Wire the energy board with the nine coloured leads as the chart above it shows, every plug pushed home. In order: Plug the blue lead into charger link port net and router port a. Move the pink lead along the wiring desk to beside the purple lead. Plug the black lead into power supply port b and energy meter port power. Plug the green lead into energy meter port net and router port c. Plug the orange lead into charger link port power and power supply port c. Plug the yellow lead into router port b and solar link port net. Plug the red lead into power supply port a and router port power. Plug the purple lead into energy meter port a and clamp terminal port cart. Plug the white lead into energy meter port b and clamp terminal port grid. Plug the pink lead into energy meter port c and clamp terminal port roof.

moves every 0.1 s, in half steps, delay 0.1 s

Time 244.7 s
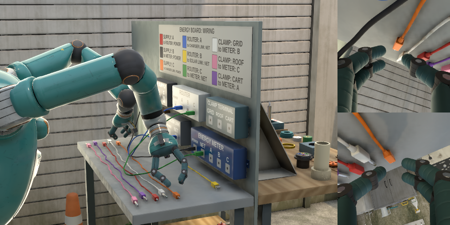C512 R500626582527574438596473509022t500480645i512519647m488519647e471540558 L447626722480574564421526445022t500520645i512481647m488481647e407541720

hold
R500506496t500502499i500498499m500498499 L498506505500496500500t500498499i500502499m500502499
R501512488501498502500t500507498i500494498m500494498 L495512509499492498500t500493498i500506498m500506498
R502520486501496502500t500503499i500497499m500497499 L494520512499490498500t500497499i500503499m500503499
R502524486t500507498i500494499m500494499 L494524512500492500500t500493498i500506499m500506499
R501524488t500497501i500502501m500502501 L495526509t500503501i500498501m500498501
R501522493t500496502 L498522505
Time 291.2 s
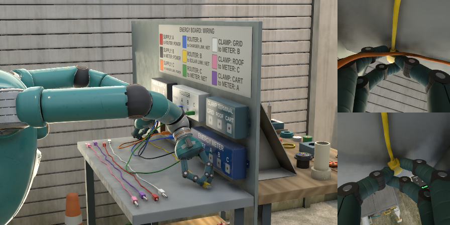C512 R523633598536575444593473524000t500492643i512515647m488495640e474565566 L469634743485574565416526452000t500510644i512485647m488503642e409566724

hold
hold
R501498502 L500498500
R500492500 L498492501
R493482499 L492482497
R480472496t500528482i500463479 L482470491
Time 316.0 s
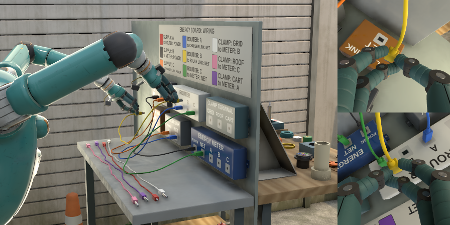C512 R501577649559571538491459591000t500490645i512513646m488493640e466529553 L462607750569571513444541572000t500510644i512485647m488504642e350543743

hold
L499500498500500500500
hold
L500500500
hold
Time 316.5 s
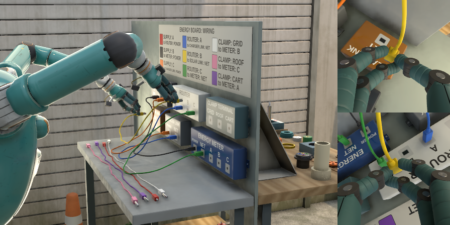C512 R501577649559571538491459591000t500490645i512513646m488493640e466529553 L463607750570571510447541574000t500510644i512485647m488504642e350543743

Ri500463476
R499498498
hold
hold
hold
R502512508500498500500 L506512495500502500500
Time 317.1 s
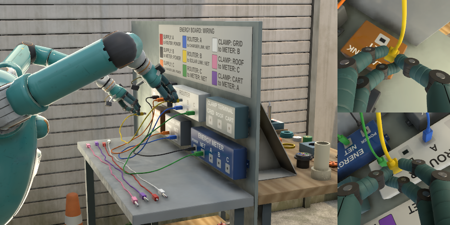C512 R501577649559571538491459591000t500490645i512513646m488493640e466529553 L463607750570571510447541574000t500510644i512485647m488504642e350543743

R504524518500496500500 L514524491500504500500
R508534527501494497500 L521534488500504500500
R508540531503492496500 L525538483499506498500
R508540531501492497500 L525540483501506497500
R510532526501494497500 L525532488501504497500
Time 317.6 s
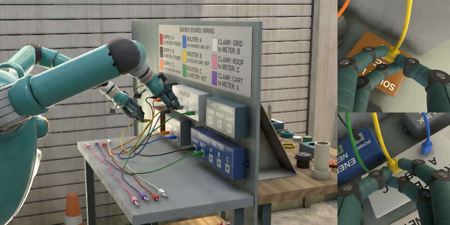C512 R502585655558570542486458590000t500490645i512513646m488493640e468533557 L468616747570571507451542576000t500510644i512485647m488504642e356544744

R513518518e502508514 L522518496t500488495i500521491
R513506509502498499500 L516506501
R506500504 L507500501e513492496
Le505494497
hold
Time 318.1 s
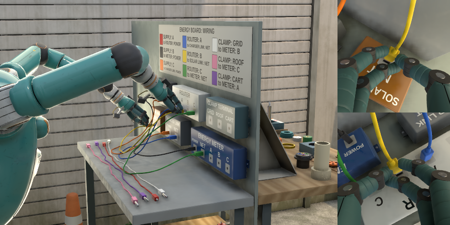C512 R505588659558569544483458589000t500490645i512513646m488493640e469536560 L472619746571570506452542577000t500510644i512486647m488504642e363545743

R500498500
hold
hold
R504500500 L504500503501496502500
R508498503498502501500 L509500505504492503500
R509500505 L511500504503494501500
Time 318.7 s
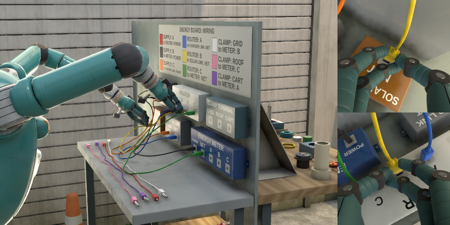C512 R505588659558568544483458589000t500490645i512513646m488493640e469536560 L472619746571570507451542576000t500510644i512486647m488504642e363545743

R509500505 L510500502
R510500502 L511498504t500486494i500522490m500505498
R510500502 L513500505t500482491i500524488m500508496
R511502504 L516500506t500478489i500527486m500510494
R513504505 L517500507t500475486i500529484m500512492
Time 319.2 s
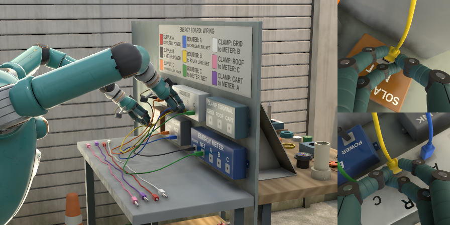C512 R507587660558569543484458589000t500490645i512513646m488493640e469537561 L473619746570571510448540576000t500510644i512486647m488505642e365545743

R513504505 L515500508t500471482i500531483m500514490
Lt500469479i500533481m500515489
R510502502
Lt500474484i500531483m500511492
Lt500480490i500527486m500507496
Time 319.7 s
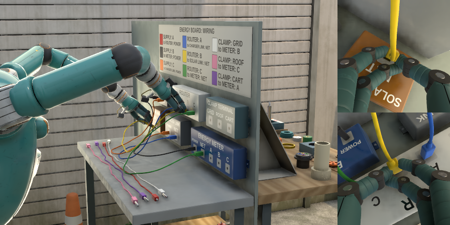C512 R508588660558569543484458589000t500490645i512513646m488493640e469537562 L476619747570571510449540576000t500509643i512486646m488507641e367545743

R510504502 L502500499t500486494i500523489m500503498
R513504505 Lt500489496i500521491m500501500
R518504505 L506502499t500488495i500520491
R520506504 L512504501
R520506506 L512504503
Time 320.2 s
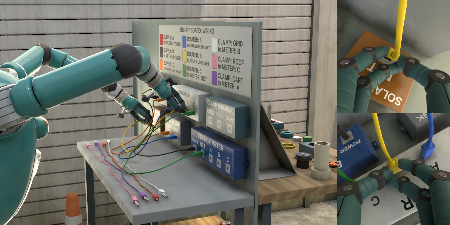C512 R508587660558569543484458589000t500490644i512513646m488493640e469537562 L476619747570570510449540576000t500511645i512486646m488506642e367545743

R522506505 L513504505
R525508506t500533477i500469485 L512504503
R526508508 L512504503
R522506505 L513502505
R520506506502502499500i500466483 L513502505
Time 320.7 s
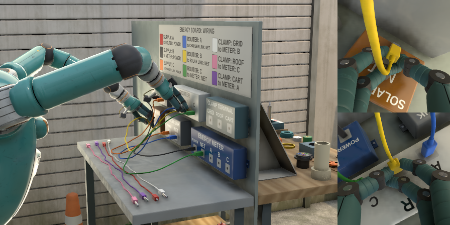C512 R510588661558569543484458589000t500492643i512515647m488493640e469538563 L478619747570570510449541576000t500511645i512486646m488505642e370545742

L512504506t500486494
Lt500482491i500522489m500504497
Lt500478489i500525488m500507496
Lt500475486i500528486m500510494
Lt500471482i500531483m500512492
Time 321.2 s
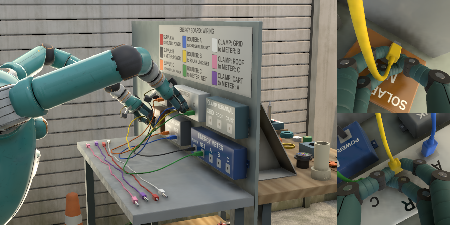C512 R510588661558569543484458589000t500492643i512515647m488493640e470538563 L479619747570570510449541576000t500511645i512486646m488506641e371545742

Lt500468479i500534481m500515490
L507502510i500534480
L505502511
L511504508
L516504506
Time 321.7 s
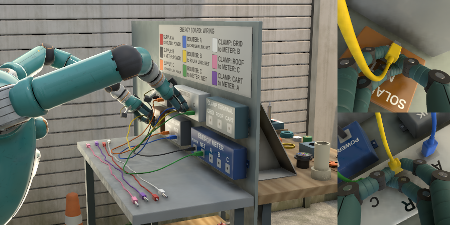C512 R510588661558569543484458589000t500492642i512515647m488493640e470538563 L479619748570570510449540576000t500509644i512486646m488508640e371545742

L519506507
L520506508
Lt500467477i500532484m500512492
hold
hold
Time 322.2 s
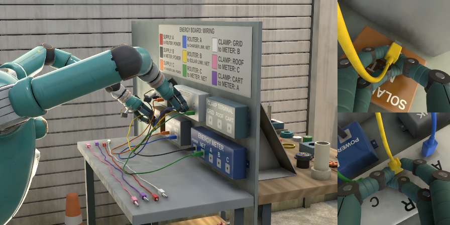C512 R510588661558569543484458589000t500492642i512516647m488493640e470538563 L479619748570571510448540576000t500509644i512486646m488509639e371545742

R511502504t500526483i500470486m500490493 L512502506t500472482i500529486m500510494
R505500502t500512494i500487495m500496497 L504502503t500488494i500513495m500504498
R504500503t500499500i500499500m500501500 L503500501t500501501i500501500m500499500
R502500504t500498500i500501500m500501500 L504500498t500502501i500499500m500499500
R502500504t500498500i500503500m500502500 L504500498t500503500i500498500m500497500
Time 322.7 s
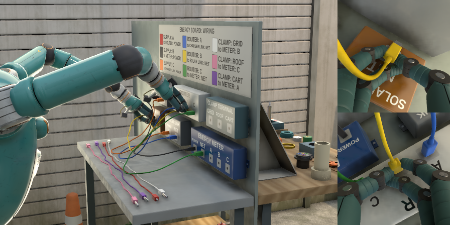C512 R510588661558569543484458589000t500491643i512516648m488494640e470538562 L479619748570571510448540575000t500510644i512484648m488508639e370545742

R499500503t500497500i500504500m500504501 L503500496t500503499i500497499m500496500
R497500504t500491501i500508499m500519504 L502498495t500510501i500492499m500479505
R495498504t500491502i500505499m500522506 L499498494i500491499m500476507
R494498501t500492502i500501499m500520505e496490502 L496498497t500509502i500496499m500475507
R495498498m500513503 L498496496i500502500m500475507
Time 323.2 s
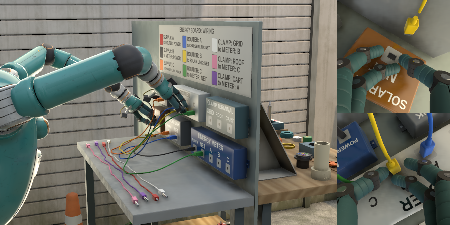C512 R509587661558569543484458589016t500483644i512523647m488508643e469538563 L478619747570571510448540576013t500518644i512476647m488499640e370545742

R494494496t500497501 L496492495t500502501m500476506
R488490493m500504501 L492486493i500503500m500477506
R478476491 L481474489m500480505
R470466488 L472466487t500501500m500485503
R465464488 L467466487m500501500
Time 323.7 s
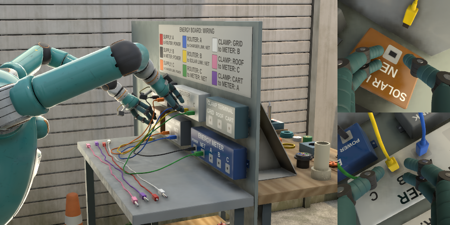C512 R506584660558569543484458589027t500478646i512522647m488521646e468534561 L475616746570570510449541576030t500522646i512478647m488471648e365544743

R468470489 L468470489m500510499
R481482493 L481482493m500511498
L495496498
Lm500504499
hold
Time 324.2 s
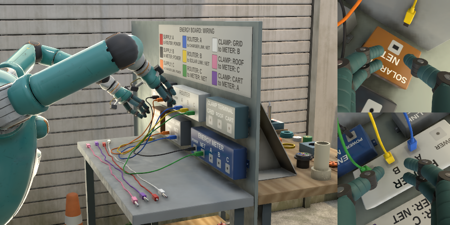C512 R499578658558569543484458589027t500478646i512522647m488521646e467531559 L469609743570570510449540576028t500523646i512478647m488477647e358543743

L500502500t500499500m500501500
L499510498503504501500i500501500m500501500e505494497
L499520498505508502500
L501534497508514503500
L502550495510520506500
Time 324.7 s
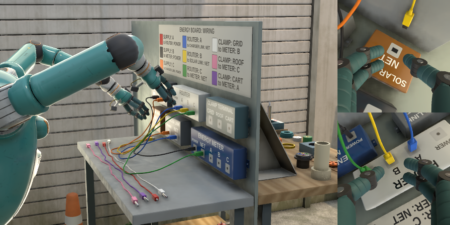C512 R499578658558569543484458589027t500478646i512522647m488521646e467531559 L469611743570571509451539578026t500522646i512479647m488479647e359542743

L502556495511522508500
L503554496512520506500
L500542496509516505500
L499526498506510504500
L499512498
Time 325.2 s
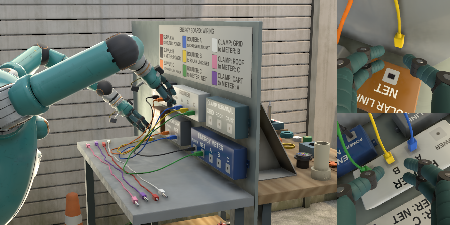C512 R499578658558569543484458589027t500478646i512522647m488521646e467531559 L469625742567574504464528589026t500522646i512479647m488479647e365545743

hold
hold
hold
L502502499500494500500
L504504500500486500500
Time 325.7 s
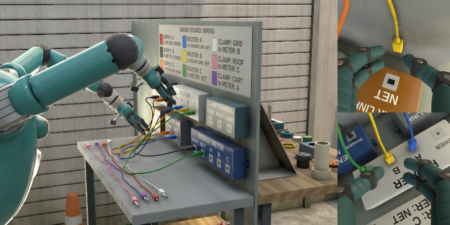C512 R499578658558569543484458589027t500478646i512522647m488521646e467531559 L469627742567574504465527590026t500522646i512479647m488479647e365545743

L506506499500476500500
L506506499500470500500
L508506498500468500500
L509506500500468500500
L509510500500472500500
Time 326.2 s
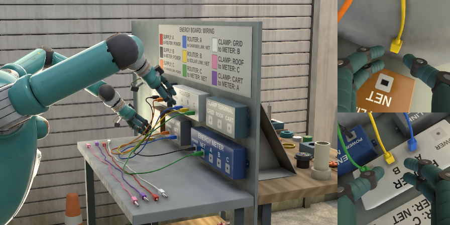C512 R499578658558569543484458589027t500478646i512522647m488521646e467531559 L471628742564574520444527578026t500522646i512479647m488479647e369548743

L507516501500480500500
L507520501500490500500e524508495
L506520504e518506496
L504516503e508504498
L498512501
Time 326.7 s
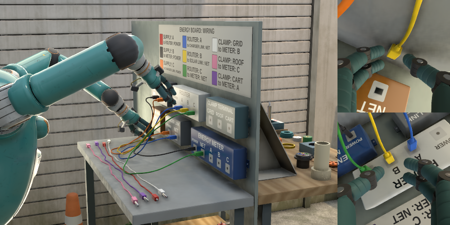C512 R499578658558569543484458589027t500478646i512522647m488521646e467531559 L473633742561574528435527571025t500521645i512479647m488479647e375550742

L499510498500500500500
Lt500502500
hold
Lt500503501
hold
L497506495t500503502
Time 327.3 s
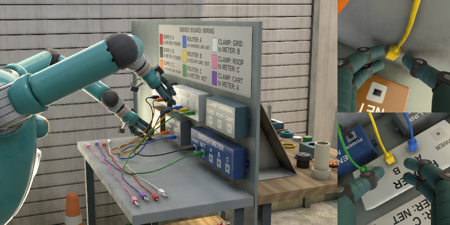C512 R499578658558569543484458589027t500478646i512522647m488521646e467530559 L473633743561574529435527571025t500521644i512479647m488479647e375551742

L497504493t500499501i500504500m500504500
L497504493t500497501i500505500m500505500
Lt500496500i500505500m500505500
Lt500496500i500505500m500505500
Lt500495500i500505500m500505500
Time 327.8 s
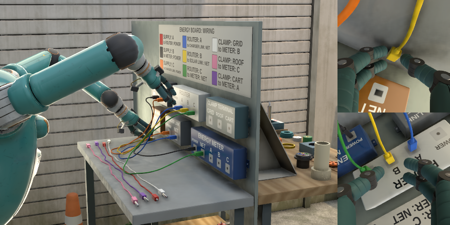C512 R499578658558569543484458589027t500478646i512522647m488521646e467530559 L473633742561574528435527571017t500517645i512484647m488483647e375550742

Li500505500m500505500
Lt500498500i500505500m500505500
Lt500501500i500500499m500505500
Li500500499m500505500
Lt500501500m500505500
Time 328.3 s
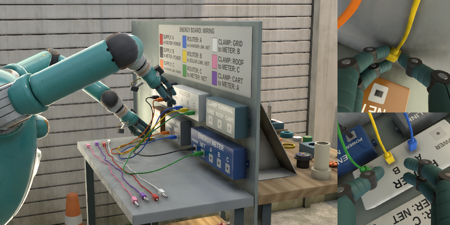C512 R499578658558569543484458589027t500478646i512522647m488521646e467530559 L473633741561574528435527571009t500515645i512486647m488490647e375550742

Lt500494498i500506498m500505498
Lt500480490i500518493m500514492
L500502500t500468480i500528486m500523485
Lt500468479i500530484
Lt500477487i500527486m500510494
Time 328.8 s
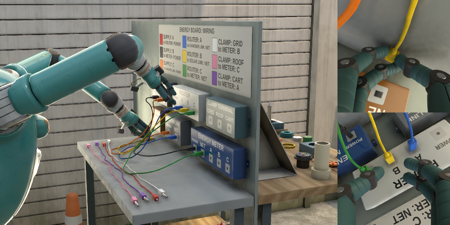C512 R499578658558569543484458589027t500478646i512522647m488521646e467530559 L473633741561574528435527571000t500509643i512485647m488504640e375551742

Lt500484493i500524489m500504499
Lt500490496i500520492m500500501
Lt500490496
Li500519492
hold
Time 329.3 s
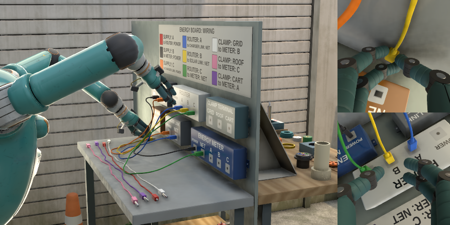C512 R499578658558569543484458589027t500478646i512522647m488521646e467530559 L473633741561574528435527571000t500510644i512485647m488503642e375551742

Lt500487495i500520492m500502499
hold
hold
L500496500t500484491i500523489m500505497
L500490500t500480489i500526488m500508496
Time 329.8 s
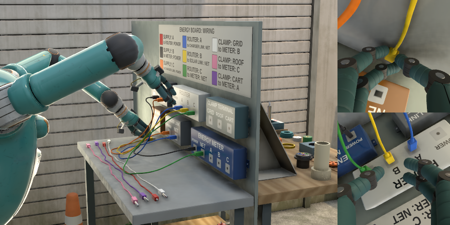C512 R499578658558569543484458589027t500478646i512522647m488521646e467530559 L472633741561574528435527571000t500510644i512485647m488503642e375551742

L492478497t500486493i500522490m500504498
L481464493499502498500t500489495i500521491m500502500
L463448487497504499500
L445438482496504497500t500488494m500502499
L435432484495504498500t500486493i500522490m500504498
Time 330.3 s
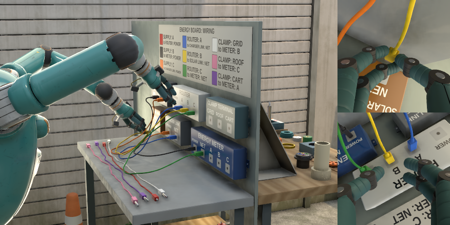C512 R499578658558569543484458589027t500478646i512522647m488521646e467530559 L466623739562574526436528572000t500510644i512485647m488503642e368547743

L429430492495504498500t500482491i500525488m500506496
L429430500495506498500t500479488i500528486m500509494
L431432509495506498500t500475485i500530484m500511493
L442440514494506496500t500473483i500533482m500513492
L461456516496506495500t500470480i500536479m500514490
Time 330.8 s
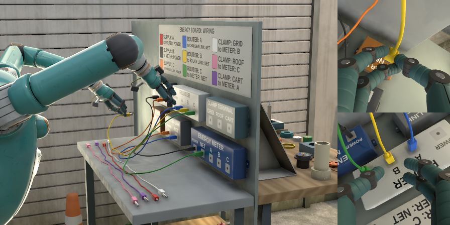C512 R499578658558569543484458589027t500478646i512522647m488521646e467530559 L448604739565573520440533573000t500509644i512485647m488505641e341544743

L497480521496504497500t500473483i500534481m500512492
L530504526495504498500t500478488i500531484m500509495
L549520528495504498500t500483492i500527487m500504498
L555524527496504497500t500489495i500523490m500501500
L556524524496504497500t500489495i500522490m500501500
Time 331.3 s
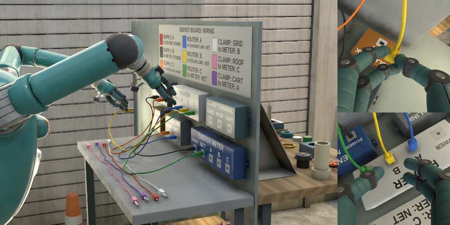C512 R499578658558569543484458589027t500478646i512522647m488521646e467530559 L452603745568572514444538574000t500510644i512485647m488505641e337544742

L551522524496504497500t500488495
L540518519496504497500
L526512512e529496500
L512506507e513494498
Le506498499
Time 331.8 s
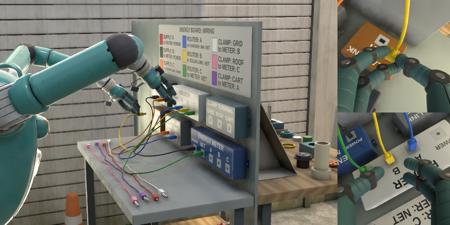C512 R499578658558569543484458589027t500478646i512522647m488521646e467531559 L463608750569571510448541575000t500511645i512486647m488505642e350544744

hold
hold
L506512495502502499500
L513522490
L519534484502504499500
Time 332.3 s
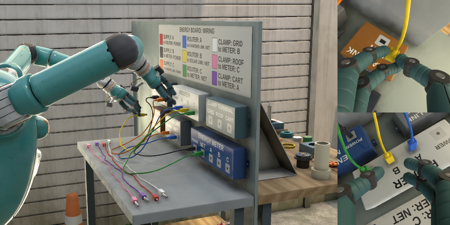C512 R499578658558569543484458589027t500478646i512522647m488521646e467531559 L464609750570571510448541575000t500511645i512486647m488505642e351544744

L524538482504506498500
L525538483
L524532486502504499500
L519518493
L514506502
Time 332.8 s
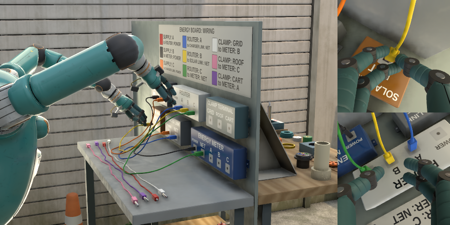C512 R499578658558569543484458589027t500478646i512522647m488521646e467531559 L470619745571570508452540578000t500511645i512486647m488505642e360546744

hold
hold
hold
L505500502
L510500502
L510500502
